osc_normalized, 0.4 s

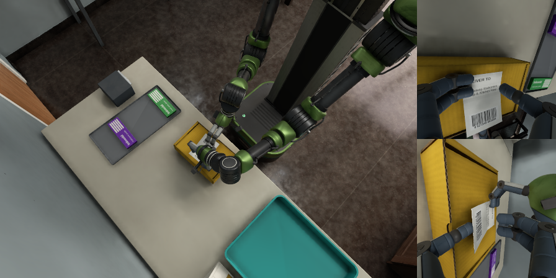R 616 11 904, 81 24 -54, 52 15 84, 34, tips 0 -28 129, 12 24 130, -12 23 131. L 691 11 884, 7 -39 -92, 7 -92 39, 39, tips 0 29 129, 12 -27 131, -12 -27 131. Base. Camera 865 247 1943, -23 -23 -94, -74 67 2

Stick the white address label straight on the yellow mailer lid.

[0.000, 0.000, 0.000, 0.000, 0.000, 0.000, 0.26, 0.000, -0.021, 0.001, 0.000, 0.000, 0.000, 0.000, 0.000, 0.000, 0.003, 0.001, 0.001, 0.000, 0.000, 0.000, 0.30, 0.000, 0.000, 0.000, 0.000, -0.006, 0.003, 0.000, 0.000, 0.000, 0.000, 0.000, 0.000]
